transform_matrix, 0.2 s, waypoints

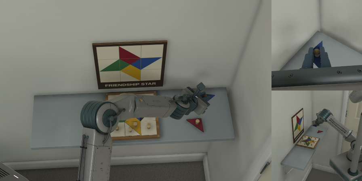R 780 27 87, 79 -12 -61, -15 -99 0, 14. Camera -98 -293 1641, 40 31 -86, 61 -79 0
matrix: 0.601 -0.148 0.785 0.780 -0.092 -0.989 -0.116 0.027 0.794 -0.003 -0.608 0.087; gripper: 0.014

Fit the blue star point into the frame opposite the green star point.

matrix: 0.607 -0.113 0.786 0.740 -0.065 -0.994 -0.093 0.069 0.792 0.006 -0.611 0.091; gripper: 0.007
